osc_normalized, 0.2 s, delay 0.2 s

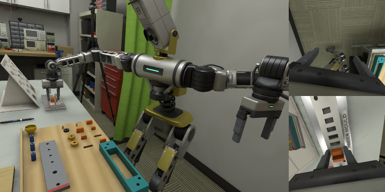R 329 -588 46, 0 1 -100, -97 25 0, 43. L 169 450 206, 0 0 -100, 86 -51 0, 110. Base. Camera 743 481 441, -74 -60 -30, -65 75 11

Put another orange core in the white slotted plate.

[0.010, 0.066, 0.203, 0.000, 0.000, 0.000, 0.22, 0.000, 0.000, 0.000, 0.000, 0.000, 0.000, -1.00, 0.000, 0.000, 0.000]
